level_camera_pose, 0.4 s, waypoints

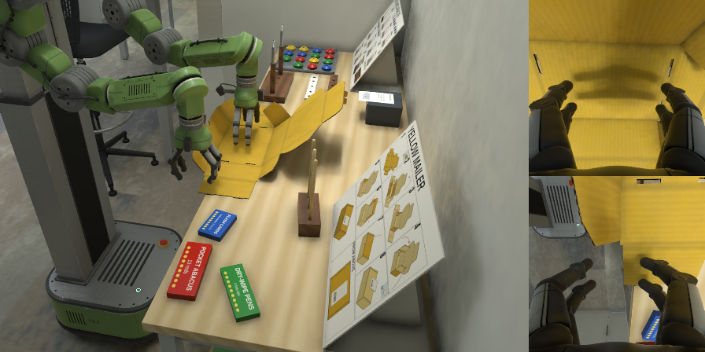R -169 697 995, 0 100 3, 99 0 -17, 66, tips 19 -41 147, 18 41 146, -18 41 147, -18 -41 147. L -43 691 1225, 0 100 1, 17 -1 99, 126, tips 18 71 147, 18 -71 147, -18 -71 146, -18 71 147. Base. Camera 1583, 1 58 82, 100 -2 0
R458674499500600503599500483066t500500500i500500500m500500500r500500500 L489673556500600501517499599126t500500500i500500500m500500500r500500500 B500500500

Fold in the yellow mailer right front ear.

R457674499500600503599500483066i500501500 L489683557500600500517500599126m500501500r500499500
